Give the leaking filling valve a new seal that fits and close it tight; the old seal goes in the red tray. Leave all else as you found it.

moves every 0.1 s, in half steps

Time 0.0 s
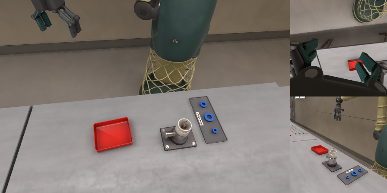C554 R428583384500600500596500473112e499485472

hold
B505500500
B518500500
B533500500
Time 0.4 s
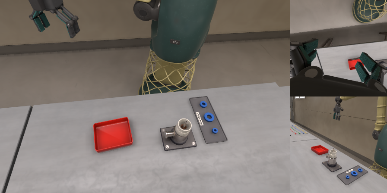C554 R427582380499600499596500473112e498485469

B545500500
B550500500
B548500500
B540500501
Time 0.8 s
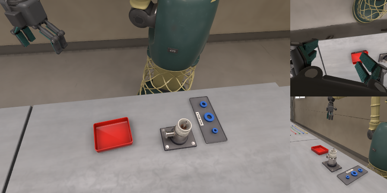C554 R421583359500600500596500473112e493485450

B526500501
hold
hold
hold
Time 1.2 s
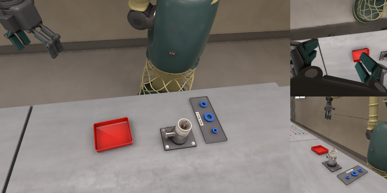C554 R420582356500600500596500473112e491485443

hold
hold
hold
hold
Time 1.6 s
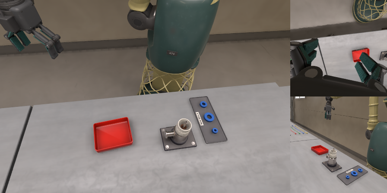C554 R420583355500600500596500473112e491485443

hold
hold
R521504492500512500464
R544506483500524500500
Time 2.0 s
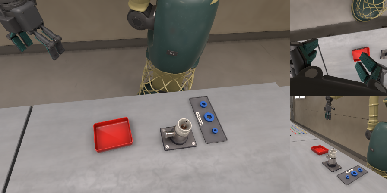C554 R423584354500600500595500467109e493485443

R569510470500530500500
R586514462500536500500
R592518461500538500500
R596518460500538500500
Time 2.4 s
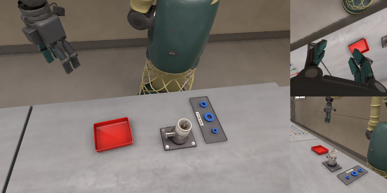C554 R441587346499600500583500444076e509487435

R596516460500538498500e573516475
R598518460500538498500e538506494
R596518462500538498500e506498511
R594518463500538500500e495496513
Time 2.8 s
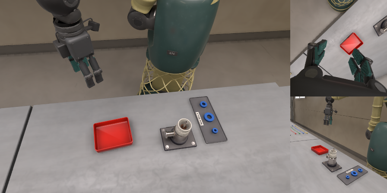C554 R462591337500600500563501422076e519489432

R596516462500538498500e490496510
R598516462500538498500e489496506
R599516464498538498500e486496503
R597516466498538498500e485498499
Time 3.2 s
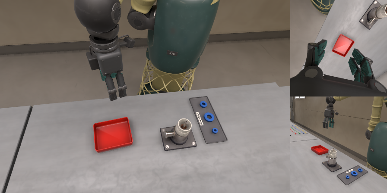C554 R483596329499600500538501408076e519489433

R597516466500538498500e484500493
R599518464500538498500e485502485
R599518466498538498500e484504481
R599518466498538498500e485506478
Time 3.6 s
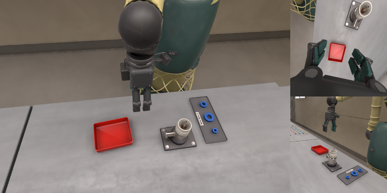C554 R504600322499600500510500401076e517490430

R600516468500538498500e487508474
R598516468500538498500e487510468
R598518468500538498500e489512465
R598518470498538498500e491516463
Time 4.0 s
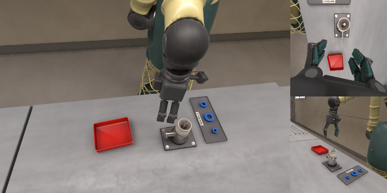C554 R525604315499600501481501402076e516492423

R596518472498538498500e490516461
R591516474500538498500e492518459
R569512478500538498500e489516465
R548508484500542498500e493512475
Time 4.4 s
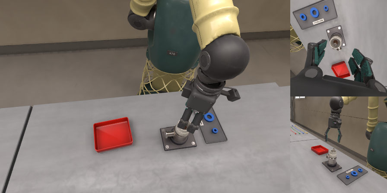C554 R543607309499600501454500411076e515496415

R523502493500562498500e524504497
R508500500500576498500e555502511
R504500501498554500500e544502514
hold
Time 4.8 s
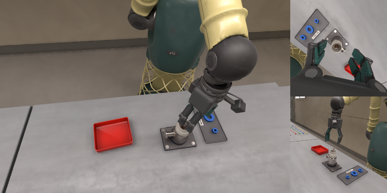C554 R545608309499600500422499438076e523497415

R496500499
hold
hold
hold
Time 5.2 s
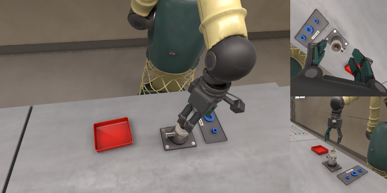C554 R545607309500600500422500438076e523497416

R498520509
R495542517
R494562522e474504483
R496574519500498498500e464508471
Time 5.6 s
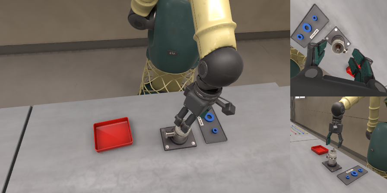C554 R544617312500600500422500437076e521497414

R496582511e483516465
R499578504500498500500e501520463
R502562502e504520469
R500546500e491516473
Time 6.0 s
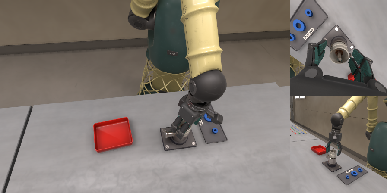C554 R543633313500600500423500436076e519501407

R498526500e486508482
Re493502493
hold
hold
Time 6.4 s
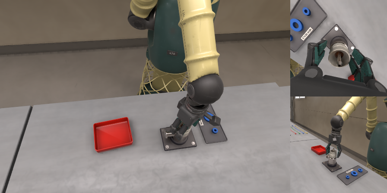C554 R543635313500600500423500436076e517502405

R500498500500500500460
R500500500500500500460
R500500500500500500460
R500500500500500500460
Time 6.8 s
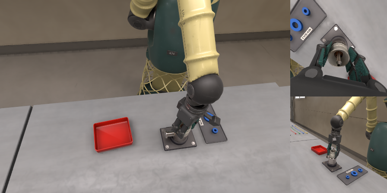C554 R543635313500600500423500436051e517502405

R502500502500500500490
R502500502500500500490
R502500502500480500490
R502500502500448500500
R502500502500420500500
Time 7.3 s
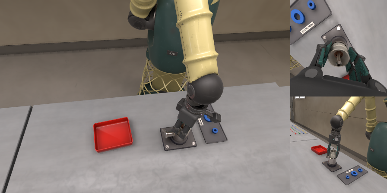C554 R543635313500600500441500419051e513502404

R502500502500400500500e411512471
R502500502500390500500
R500500500500388500500e400524467
R500500500500386498500
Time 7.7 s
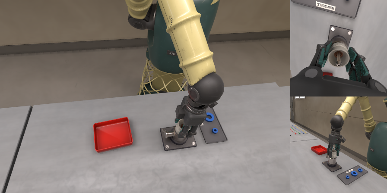C554 R543635313499600500517500402051e495506398

R500500500500386498500e401536465
R500500500500388498500
R500500500500388500500e411546465
R500500500500390500500
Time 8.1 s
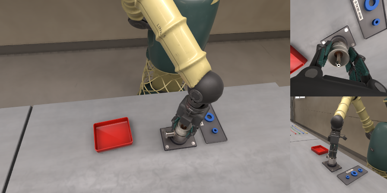C554 R543635313499600500585500447051e476513392

R500500500500390500500e422554467
R500500498500388500500
R500500498500390500500e434558468
R500500498500390500500
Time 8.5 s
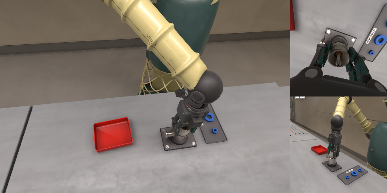C554 R543634313500600500596500527051e460524385

R500502498500388500500e445558470
R500502498500388500500
R500502498500390500500e456558474
R500502498500390502500
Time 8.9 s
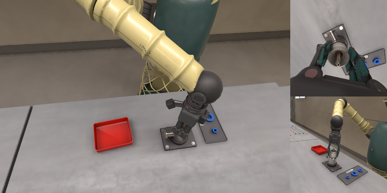C554 R543634313500600500545500590051e450536380

R500502498498390500500e465556478
R500502498498388500500
R500502498498388500500e470552482
R500502498498390500500
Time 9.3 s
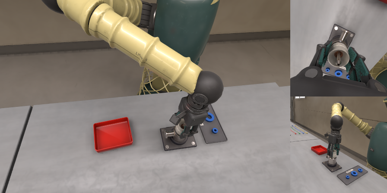C554 R543634313500600501464499593051e443547376

R498502498498392500500e476548484
R498502498498394500500
R498502498498394500500e479546486
R498502498498394500500
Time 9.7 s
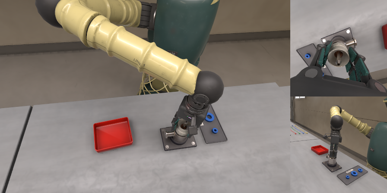C554 R544634313500600501408499539051e439557373

R498502498498394500500e484542489
R498502498498394500500
R498502498498394500500e486538491
R498504498498396500500
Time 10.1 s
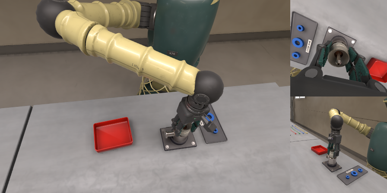C554 R544634314500600500408500462051e437565370

R498504498498404500500e490532492
R498504498498422500500
R498504498500454500500e495520495
hold
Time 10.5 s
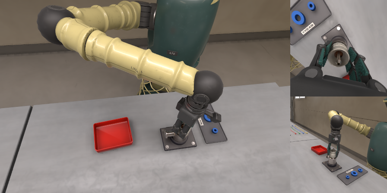C554 R544634314501600500435501424051e435570369

hold
R498504498500502500519
hold
hold
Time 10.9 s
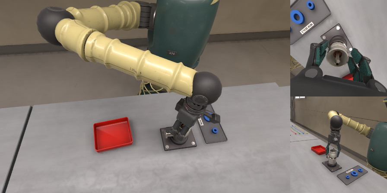C554 R543634313501600501435501424070e435570369

hold
hold
R500500500500520500500
R500500500500554500500e505482505
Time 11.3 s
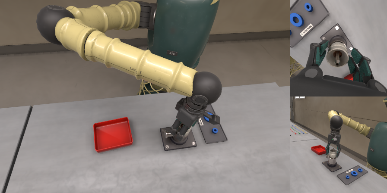C554 R543634313501600500426501432070e435570369

R502498502500582500500e507474507
R503500504500598500500e509472506
R502498502500604500500
R502500502500604498500e512464510
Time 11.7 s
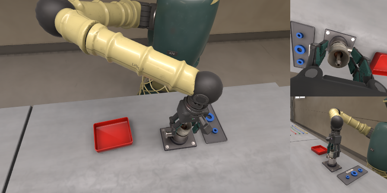C554 R544634313500600500400500499070e437563371

R502496502500606498500
R502498502502606498500e513462512
R502498500502606500500
R500500500502606500500e517460513
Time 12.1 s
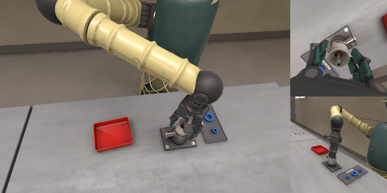C554 R544634313500600500429500570070e440554373

R502498502500606500500e517462513
R500498502500608500500
R500500500500610500500e524452518
R502498500500610498500
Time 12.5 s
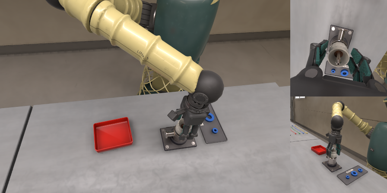C554 R544634314500600500502500600070e445545376

R500500500500610498500e528452519
R500498500502612500500
R500498500502610500500e537450521
R502498500500610500500
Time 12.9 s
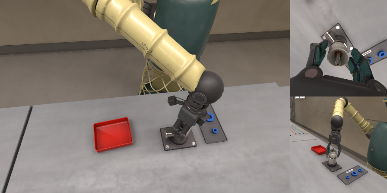C554 R544634313500600500576500566070e452534381

R500498500500610498500e544448526
R500498502500612498500
R500500500502610500500e552450526
R500498500502610500500
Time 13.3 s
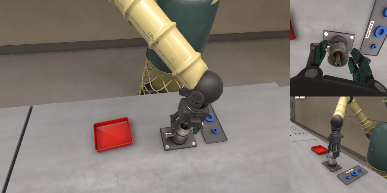C554 R544634314500600500599500488070e463522386

R502500500500610500500e563452528
R500498502500612500500
R500498502502610500500
R500498500502610500500e578458531
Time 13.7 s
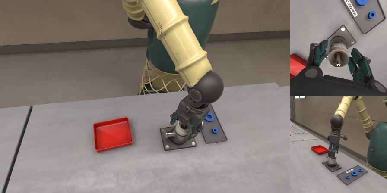C554 R544634314500600501558500418070e478512393

R500500500500610500500
R500500500500610500500e584466530
R502498500500610500500
R500498500500610500500e588478531
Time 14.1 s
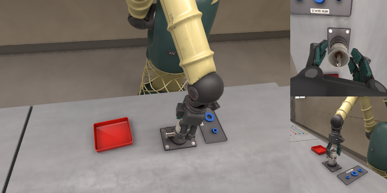C554 R543634313500600500478500402070e497505399

R500500500500608500500
R500500500500596500500
R500500500500576500500e565494520
R500500500500540500500
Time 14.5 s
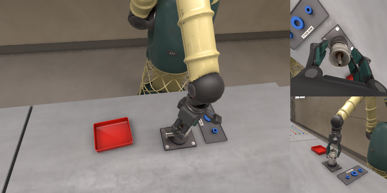C554 R544634313500600500424500435070e514502404

R498500500500512500500
hold
hold
hold
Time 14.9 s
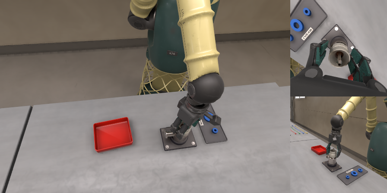C554 R543634313500600500423500436070e515502405

R500500500500500500460
R500500500500500500460
R500500500500500500460
R500500502500500500490
R500500502500498500490
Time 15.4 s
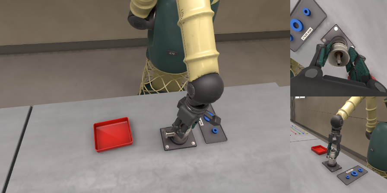C554 R543634313500600500423500437052e516502405

R500500502500474500490
R502500502500442500500
R502500502500414500500e424508477
R502500502500396500500
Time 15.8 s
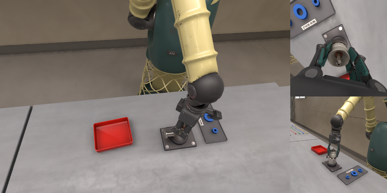C554 R543634313500600500452500412052e507503402

R502500502500390500500e400520469
R502500502500388500500
R502500502500386498500e402532467
R502500502500388498500
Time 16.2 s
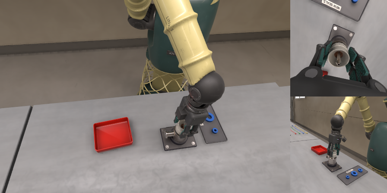C554 R543634313499600500532500405052e487508396

R502500502500388498500e405544464
R502500502500388498500
R502500500502388498500e417554464
R502500500502388500500e422558465
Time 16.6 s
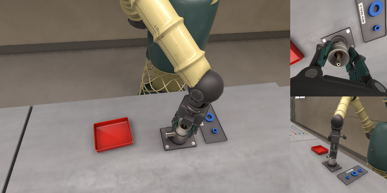C554 R543634313499600500592500460051e470517389

R502500500500388500500
R504500501500390500500e437556470
R504500501500388500500
R502500502500388500500e447558472
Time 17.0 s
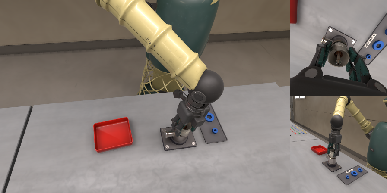C554 R543634313500600500591500541051e456528383

R502500502500388500500
R502500502500388500500e458558476
R502500502498388500500
R502500502498390500500e467554478
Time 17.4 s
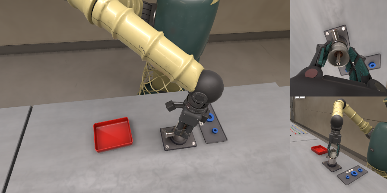C554 R543634313500600500531500595051e447540379

R502500502498388500500
R502500502498388500500e472552481
R502502502498390500500
R502502502500392500500e478548484
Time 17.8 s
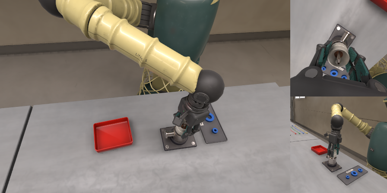C554 R543633313499600500451500587051e442550375

R502502502500394500500
R502502502500394500500e481546486
R502502502500392500500
R502502502500394500500e487544486
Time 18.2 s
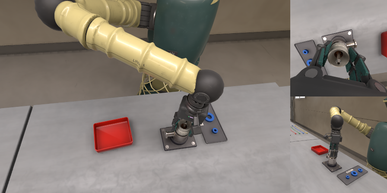C554 R544633314500600500403500526051e438559372

R502502502500394500500
R502502502500394500500e490538490
R500502502498398502500e492536489
R500502502498408502500
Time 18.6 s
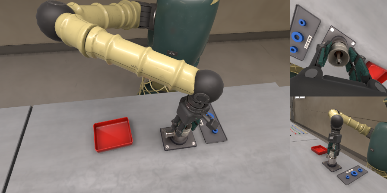C554 R544633314500600500413500450051e436568369

R500502502500428502500e496524493
R502502502500462500500
hold
R502502502498498500500
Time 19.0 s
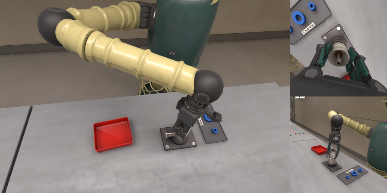C554 R544633314500600500435501424051e435571369

hold
hold
R500502502500500500518
hold
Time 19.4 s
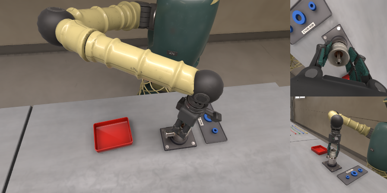C554 R544633314501600501435501424052e435571369

hold
R500500500498502500500
R500500500498514500500
R502500500500544500500e505484503
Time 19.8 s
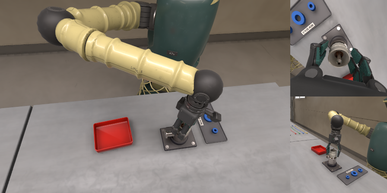C554 R544634314500600500432500427069e435570369

R502498500502574500500e507478505
R502498500502594500500e507472507
R500500500500604500500
R500498500500606500500e508464511
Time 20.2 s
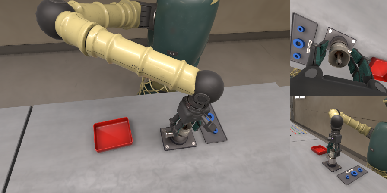C554 R544634314500600500401500483069e437564370

R500498502500604498500
R500500500500604498500e511464512
R500498500500606500500e513462512
R502498500502606500500
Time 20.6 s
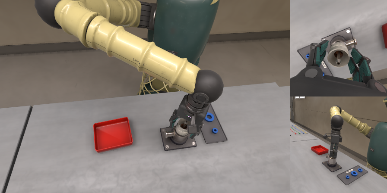C554 R544633314500600500418500558069e439556373

R502498500502606498500e517458515
R500500500500608498500e517460515
R500500502500610500500
R500498502500610500500e526452517
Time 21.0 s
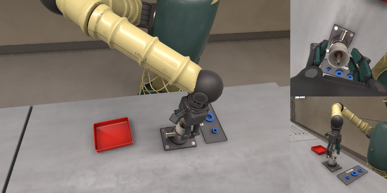C554 R544634314500600500486500599069e444546376

R502498500500610500500
R500498500502610498500e530452518
R500498500502612498500e533450520
R500500502502612500500e537450521
